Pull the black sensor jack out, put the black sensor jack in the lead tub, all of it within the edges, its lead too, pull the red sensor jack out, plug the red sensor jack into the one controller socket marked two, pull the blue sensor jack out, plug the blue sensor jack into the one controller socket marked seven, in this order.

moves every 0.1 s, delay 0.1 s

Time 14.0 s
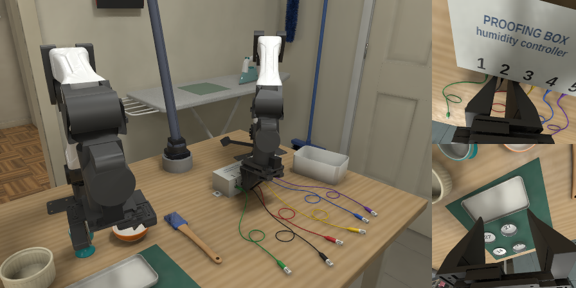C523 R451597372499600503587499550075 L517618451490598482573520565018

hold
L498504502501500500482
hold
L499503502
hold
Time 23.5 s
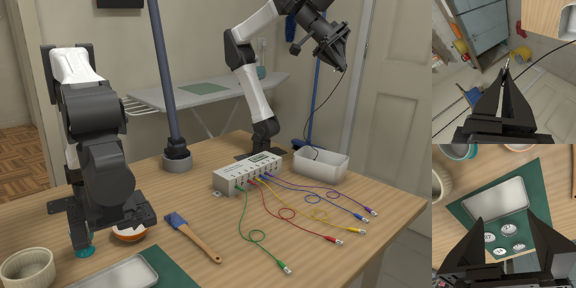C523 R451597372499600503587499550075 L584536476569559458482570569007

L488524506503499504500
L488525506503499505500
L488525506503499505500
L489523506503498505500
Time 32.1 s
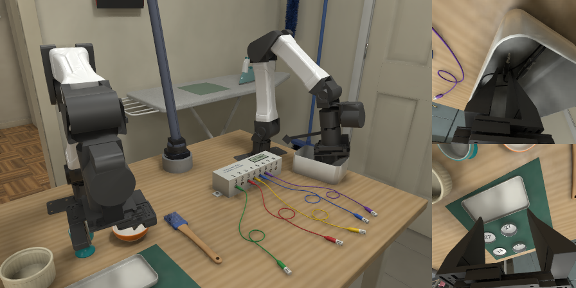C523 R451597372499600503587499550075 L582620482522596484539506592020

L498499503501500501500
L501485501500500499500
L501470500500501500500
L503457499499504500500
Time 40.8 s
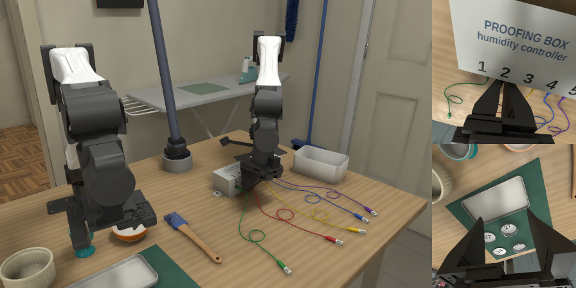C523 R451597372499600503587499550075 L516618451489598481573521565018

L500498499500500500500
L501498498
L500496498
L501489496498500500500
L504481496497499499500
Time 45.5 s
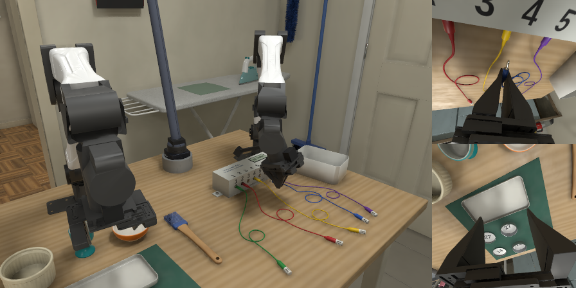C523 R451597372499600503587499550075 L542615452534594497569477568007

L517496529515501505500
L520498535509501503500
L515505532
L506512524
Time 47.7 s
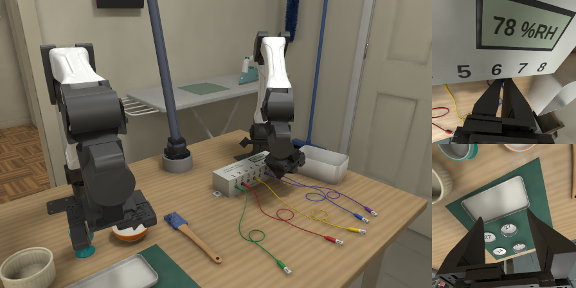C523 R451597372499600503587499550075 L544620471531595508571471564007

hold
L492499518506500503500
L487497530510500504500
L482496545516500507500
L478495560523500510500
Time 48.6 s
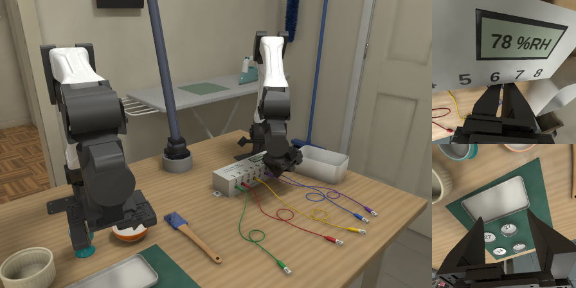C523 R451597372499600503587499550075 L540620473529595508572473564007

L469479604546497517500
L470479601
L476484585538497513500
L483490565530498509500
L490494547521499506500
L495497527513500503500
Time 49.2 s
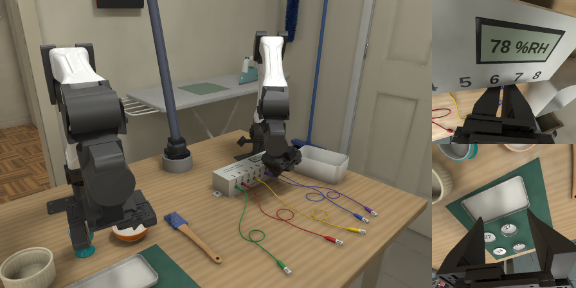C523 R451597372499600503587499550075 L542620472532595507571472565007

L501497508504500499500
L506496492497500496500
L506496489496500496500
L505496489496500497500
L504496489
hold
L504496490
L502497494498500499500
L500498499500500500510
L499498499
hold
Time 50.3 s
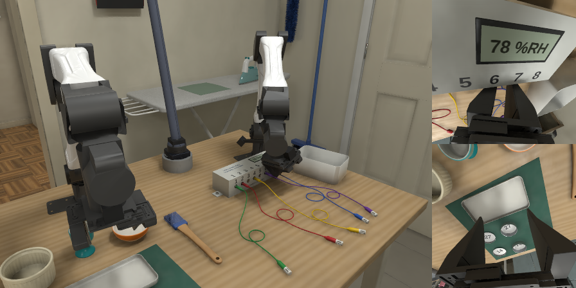C523 R451597372499600503587499550075 L542620473531595507571471565017

hold
L500497498
L498490495498500500500
L497481492496500500507
L498468490495500501500
L501459492494500504527
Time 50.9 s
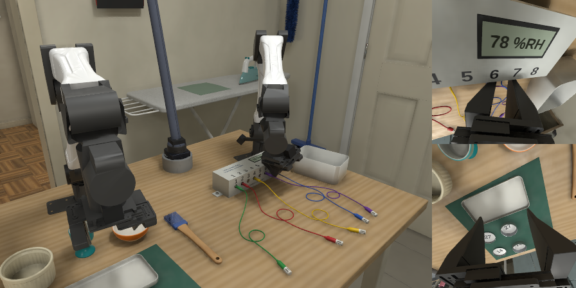C523 R451597372499600503587499550075 L542616472531595506571473565024

L511456495492500508500
L520458499490500511515
L520468501491500510500
L513478502494501507500
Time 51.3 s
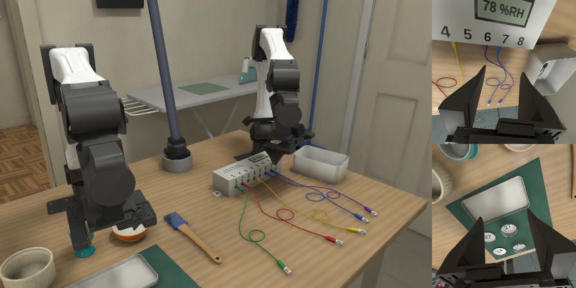C523 R451597372499600503587499550075 L547600470522598495573487567061

L507487501497500504500
hold
L501495499498500501500
hold
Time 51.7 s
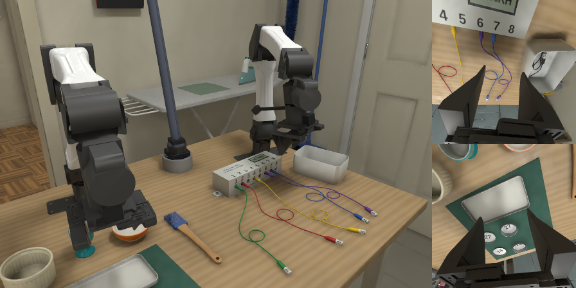C523 R451597372499600503587499550075 L550597471517598492573492568061

hold
hold
hold
hold
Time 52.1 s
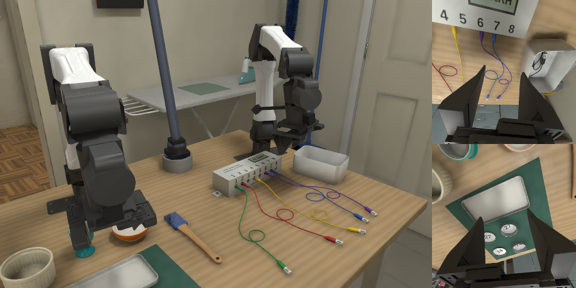C523 R451597372499600503587499550075 L550596471517598492573493567061

hold
hold
hold
hold
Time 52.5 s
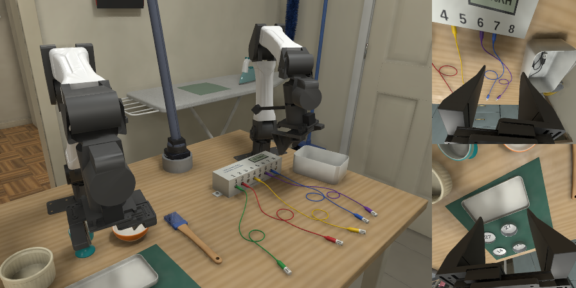C523 R451597372499600503587499550075 L550596471517598492573493567061

hold
hold
hold
hold
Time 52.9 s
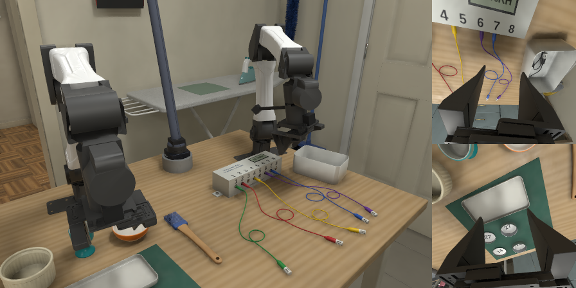C523 R451597372499600503587499550075 L550596471517598492573493567061

done
